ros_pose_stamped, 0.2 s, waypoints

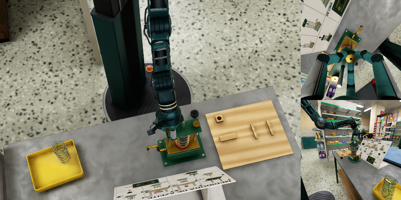R 332 -441 226, 0 0 -100, -65 76 0, 22, tips 0 -19 151, 16 9 151, -17 10 152. Base. Camera 599 -1050 1668, -23 42 -88, 90 42 -4
pose: {position: {x: 0.3315, y: -0.4410, z: 0.2255}, orientation: {x: -0.343, y: 0.939, z: 0.001, w: 0.001}}
gripper: {position: 0.0217}
thumb: {thumb_x: 0.0000, thumb_y: -0.0192, thumb_z: 0.1510}
index: {index_x: 0.0163, index_y: 0.0094, index_z: 0.1508}
middle: {middle_x: -0.0167, middle_y: 0.0096, middle_z: 0.1515}
base: {forward: 0.0000, left: 0.0000, turn_left: 0.000}

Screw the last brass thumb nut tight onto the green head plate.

pose: {position: {x: 0.3314, y: -0.4400, z: 0.2260}, orientation: {x: -0.400, y: 0.916, z: 0.001, w: -0.002}}
gripper: {position: 0.0225}
thumb: {thumb_x: 0.0000, thumb_y: -0.0204, thumb_z: 0.1511}
index: {index_x: 0.0172, index_y: 0.0094, index_z: 0.1507}
middle: {middle_x: -0.0175, middle_y: 0.0095, middle_z: 0.1514}
